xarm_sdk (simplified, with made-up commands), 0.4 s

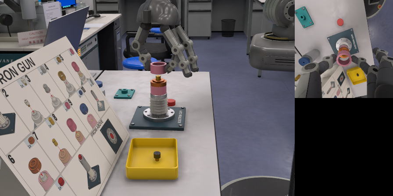R 389 489 166, 0 0 -100, -98 21 0, 41, tips 0 -33 176, 30 94 176, 0 31 178, -30 101 174. Camera 109 1430 427, 30 -89 -34, -95 -31 -2
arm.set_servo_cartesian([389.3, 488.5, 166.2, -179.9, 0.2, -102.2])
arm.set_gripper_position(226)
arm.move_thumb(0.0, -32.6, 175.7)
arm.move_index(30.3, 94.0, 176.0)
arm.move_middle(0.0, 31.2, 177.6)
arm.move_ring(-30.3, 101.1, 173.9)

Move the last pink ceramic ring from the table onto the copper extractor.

arm.set_servo_cartesian([390.6, 488.8, 157.8, -179.9, 0.2, -102.2])
arm.set_gripper_position(143)
arm.move_thumb(0.0, -27.0, 174.5)
arm.move_index(30.3, 94.1, 175.9)
arm.move_middle(0.0, 22.1, 175.3)
arm.move_ring(-30.3, 100.6, 174.2)
